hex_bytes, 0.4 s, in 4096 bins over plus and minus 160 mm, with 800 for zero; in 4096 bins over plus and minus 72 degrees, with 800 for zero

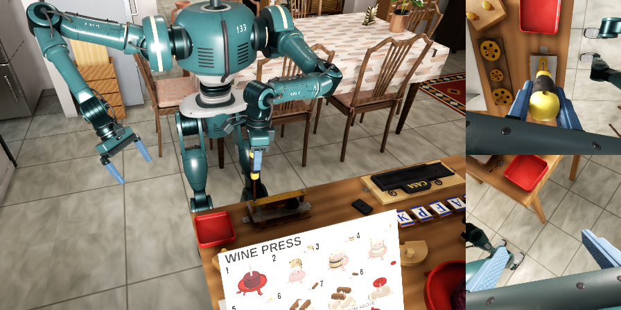R -312 638 759, 45 86 -25, -48 0 -88, 110. L 60 574 708, 0 100 -1, -8 1 100, 32. Base. Camera 816, -1 61 79, 100 1 0

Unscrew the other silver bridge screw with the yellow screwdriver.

80080080080080080000080A7E88007F67FC7BAFF9800800800
